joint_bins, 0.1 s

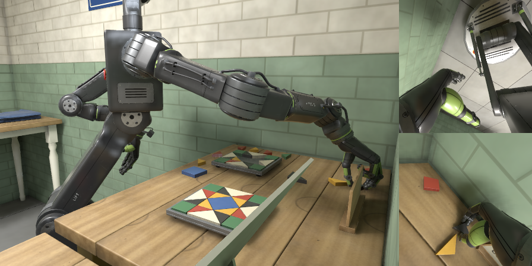R joints 62 52 -72 74 42 -61 64, 599 -422 837, 0 0 -100, 84 -54 0, 24, tips 15 28 125, 24 68 126, 6 65 126, -10 40 66, -21 39 60. L joints -60 3 -2 141 0 -108 26, -62 192 755, -86 -22 -46, -39 -32 87, 96, tips 15 12 123, 21 -106 124, 4 -106 125, -13 -107 122, -28 -104 102. Torso joints 421. Base. Camera -24 -1025 1135, 25 94 -21, 97 -26 0

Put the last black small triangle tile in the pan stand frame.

128 128 128 128 128 128 128 46 128 126 128 128 127 128 128 131 128 128 128 128 128 128 128 128 128 128 128 128 128 128 255 128 128 128 128 128 128 128 128 128 128 128 128 128 128 128 128 128 128 128
